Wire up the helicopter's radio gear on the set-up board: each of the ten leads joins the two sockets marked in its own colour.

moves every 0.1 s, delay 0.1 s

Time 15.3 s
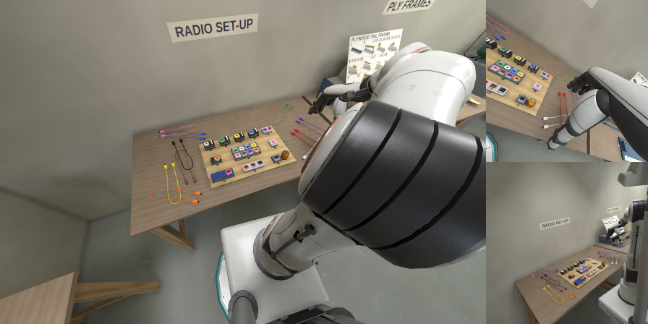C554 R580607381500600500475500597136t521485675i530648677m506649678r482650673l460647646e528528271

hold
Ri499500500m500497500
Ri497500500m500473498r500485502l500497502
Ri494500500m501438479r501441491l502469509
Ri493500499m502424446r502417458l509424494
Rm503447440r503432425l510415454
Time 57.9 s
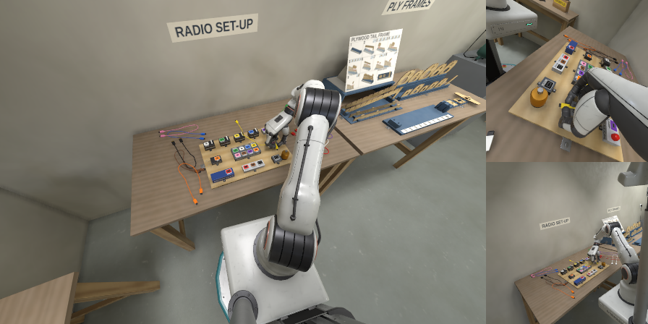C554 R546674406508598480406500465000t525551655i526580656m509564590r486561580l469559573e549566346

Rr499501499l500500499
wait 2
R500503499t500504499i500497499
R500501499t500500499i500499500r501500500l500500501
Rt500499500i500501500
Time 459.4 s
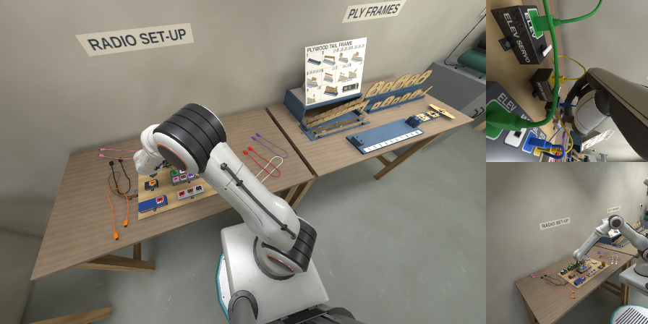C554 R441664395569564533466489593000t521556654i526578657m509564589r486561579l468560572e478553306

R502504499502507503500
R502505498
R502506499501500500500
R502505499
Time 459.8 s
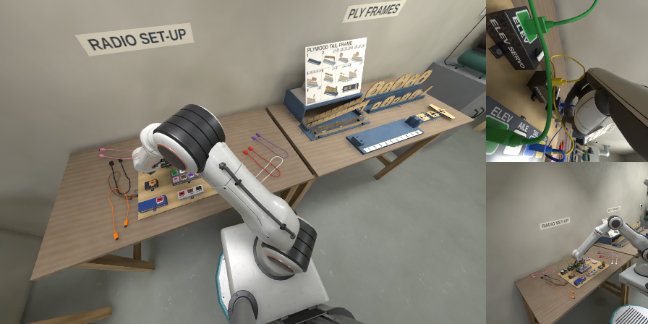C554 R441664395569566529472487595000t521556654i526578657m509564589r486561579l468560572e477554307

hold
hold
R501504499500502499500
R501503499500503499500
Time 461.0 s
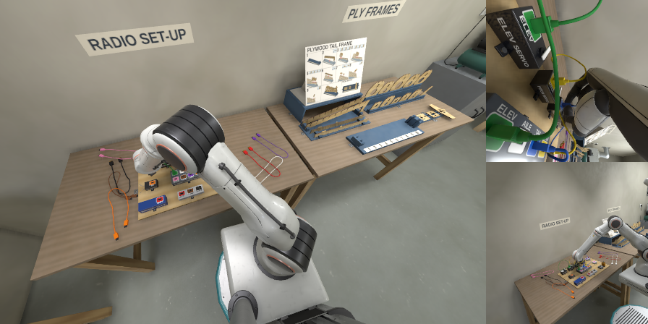C554 R441665395569566530471487595000t521556654i526578657m509564589r486561579l468560572e477554306

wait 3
R502506498
R502507498
R502508498
R502509498
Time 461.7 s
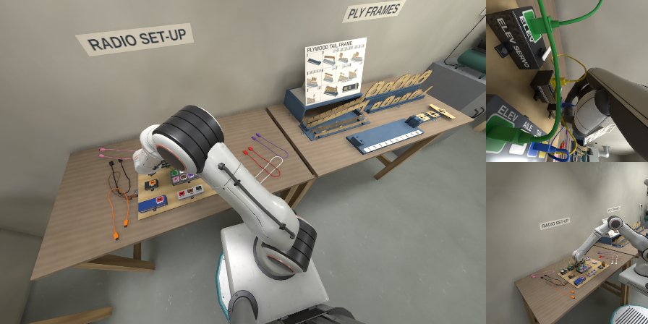C554 R441665395569566530472486595000t520556654i526578657m509564589r486561579l468560572e476554307

hold
R502508498
R502504499
R502500499
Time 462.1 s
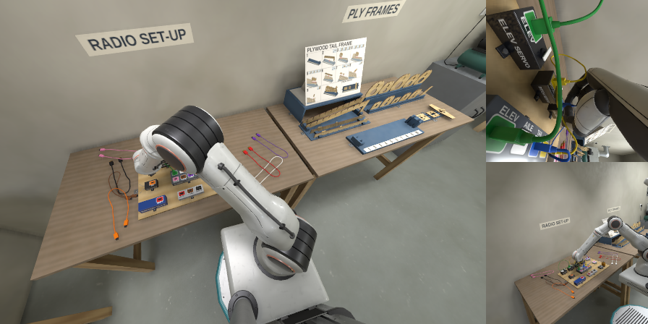C554 R441665394569566530472487595000t520556653i526578657m509564589r486561579l468560572e476554307

R502500499
R502500499
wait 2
R501499500t506519490i503481488
Rt506514493i503485491
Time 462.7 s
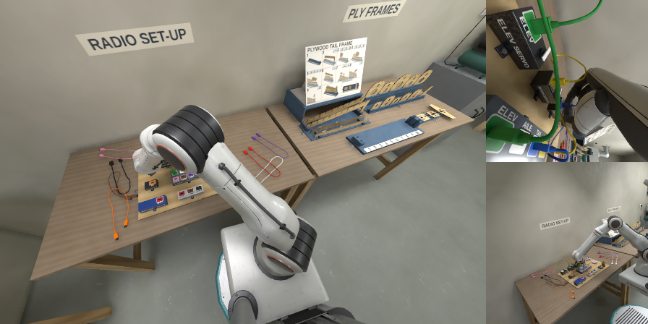C554 R441665394569566529472487595000t521556654i527578657m509564589r486561579l468560572e477554306

R501499500t504511495i501489494
Rt503509496i499491495
R501499500t502507497i498493496
R501497500t503505498i500494497
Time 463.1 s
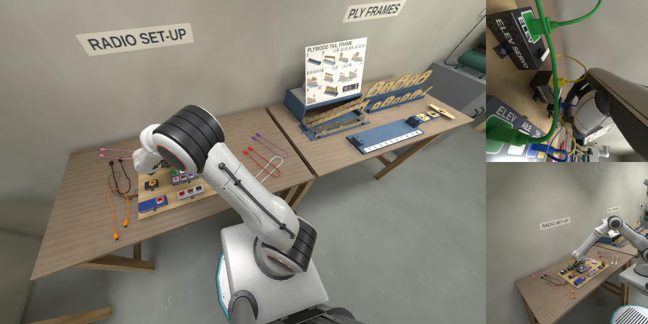C554 R441665394569566529472487595000t522555654i527578657m509564589r486561579l468560572e477554306

Rt503503499i500497499r500500501
Rm500499503r500499503l501499502
Rm500499504l501498503
Rm500499504r500499503
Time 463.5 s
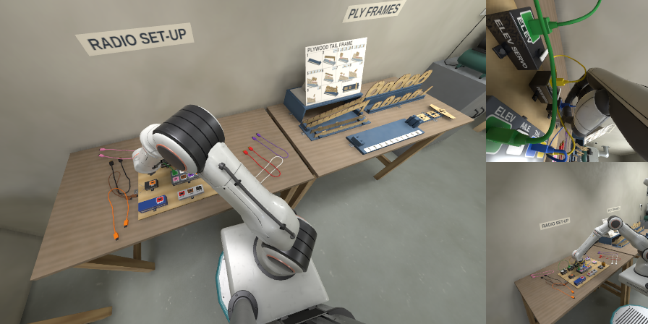C554 R441664394569566529472487595000t523554655i526578657m509563591r486561581l469559573e477554306

Rt501504499m500500501r500499501l501500501
Rt500501500i500499500m500500499r500500499l500501499
R501499500t500499500i500501500m500500498
R500499500
R499498499t500498499i500502499
R495496497t500498500i499503500
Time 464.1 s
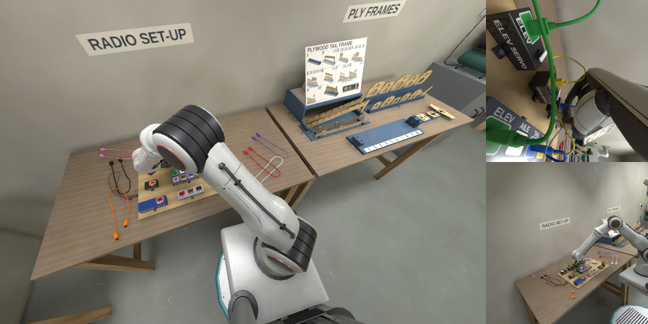C554 R441664395570566529472487595000t522552655i526579657m509563591r486560581l469559573e477554306

R490492494t501495500i499506500m500500502r500500502l501499501
R485486492t501494500i499507500m500499508r500498506l501497504
R483480492t501496499m500500508r500499506l500499503
R489475494t501498499m499500509r499500505l501498508
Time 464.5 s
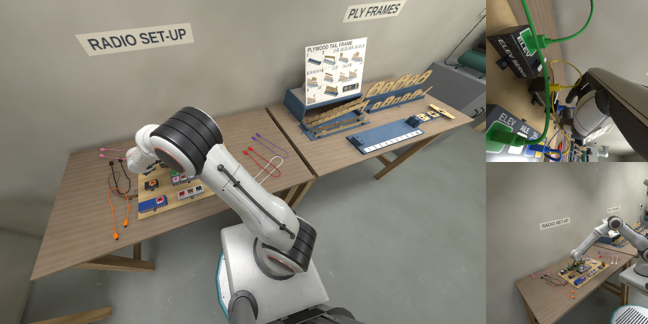C554 R436661393569566529472487595005t523547655i525585657m509563594r486559584l469557575e476554305

R497472498t501500500m499500507r499501504l501499506
R502471499m500499505r500500503l501499505
R502472500m500500503r500500503l501500503
R501482499i500499499r500499502
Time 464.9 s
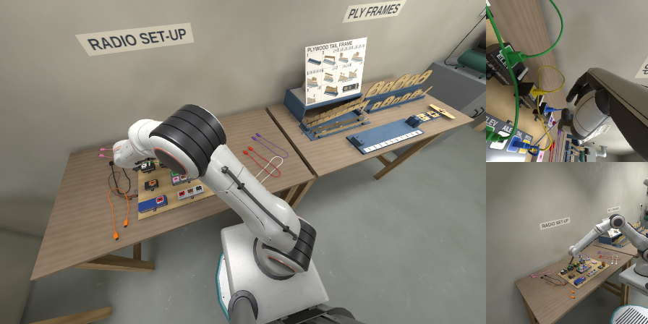C554 R434648391569566529472487595008t524546655i525588657m509561604r486559590l470555583e480549302

hold
Rm500500501r500499501
Rr500499501
R501499500r500499501 B499500500
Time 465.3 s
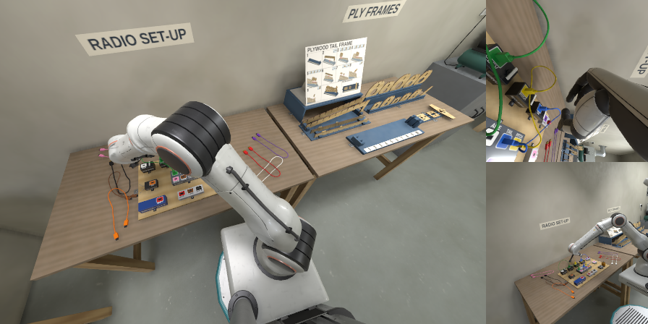C554 R433645391569566529472487595008t524546655i525588657m509562605r486558593l470555584e480549301

Rr500499501 B491504500
B478511500
B465517500
B459520500
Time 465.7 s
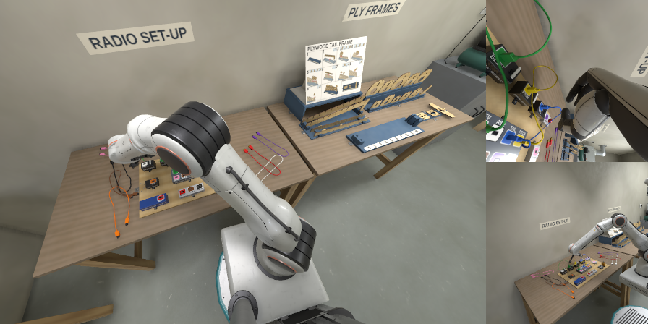C554 R433646391569566529472488595008t524546655i525588656m509561605r486557594l470555585e480549300

B462519500
B472514500
B486506500
hold
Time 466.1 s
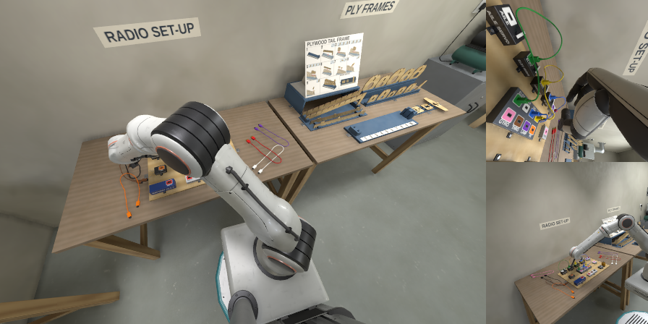C554 R434645392570566530472487595008t524546655i525588656m509561605r486557594l470555585e481549302

hold
hold
hold
hold
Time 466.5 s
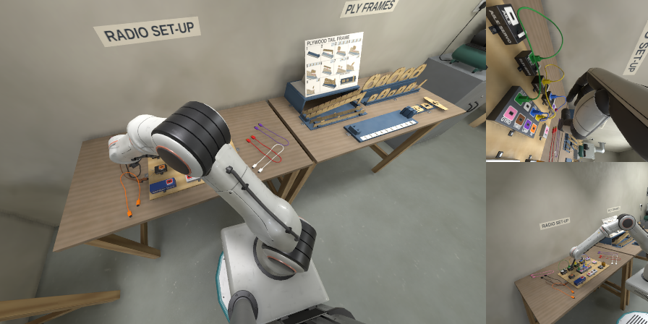C554 R434645391569566529472487595008t524546655i525588656m509561605r486557594l470555585e480549301

hold
hold
R504490499502499502500
R508481498504498504500
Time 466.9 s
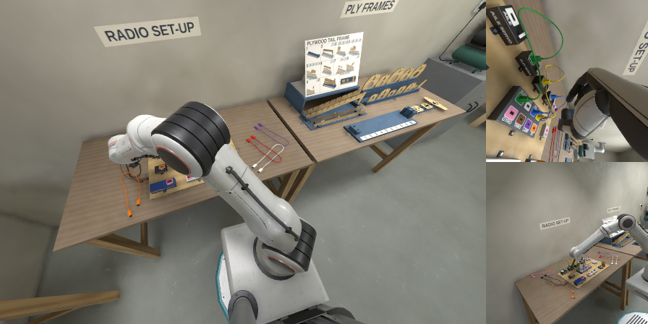C554 R434644391569566530472486595008t524546655i525588656m509561605r486557594l470555585e482548301

R512480496507495506500
R514486496509492507500
R515490496509490508500
R516490496508490509500
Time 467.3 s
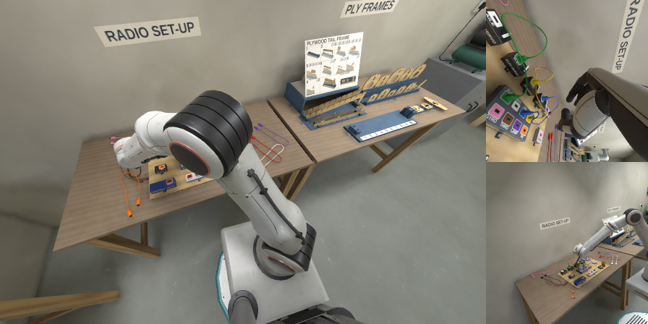C554 R438638391559568543465473590008t524546655i525588656m509561605r486557594l470555585e489542297

R519491496507490510500
R520492496506489511500
R522493496504489512500
R524493496503490513500
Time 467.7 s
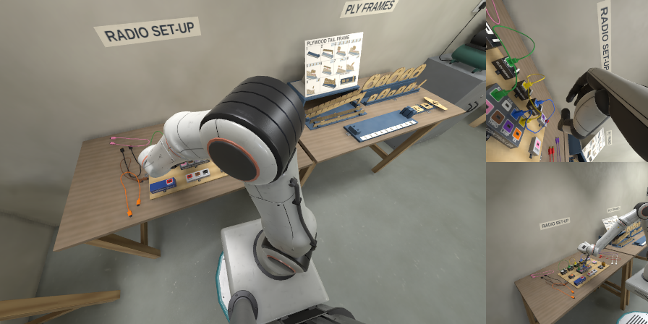C554 R444635391539571559456458580008t524546655i525588656m509561605r486557594l470555585e504534290

R525494497502491514500
R524495498501491514500
R523495504497494517500
R523495509493498520500
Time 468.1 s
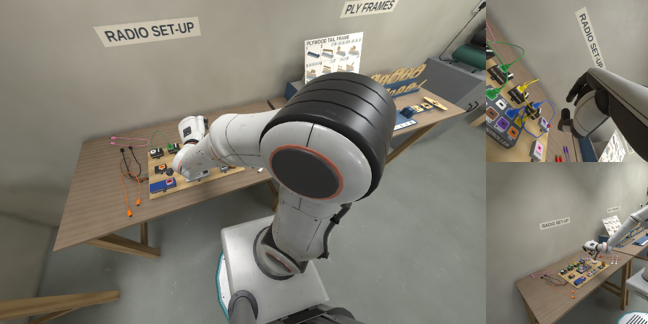C554 R453633390515575564456447572008t524546655i525588656m509561605r486557594l470555585e521529283

R521496513490500519500
R519496514489499517500
R517497511490498513500
R518497507492498509500
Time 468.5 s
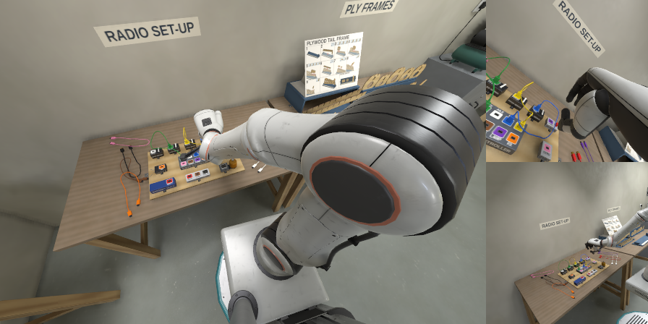C554 R461632395489586550470449581008t524546655i525588656m509561605r486557594l470555585e531528275

R518497504493497505500
R518498502494497502500
R519498500495498500500
R520498499496498499500
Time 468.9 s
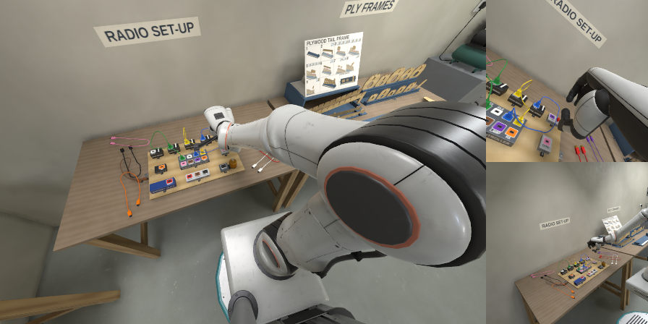C554 R467632396483589541469455584008t524546655i525588656m509561605r486557594l470555585e533528271

R520498499496498498500
R521500500497499497500
R521502502498499496500
R521504503499499495500
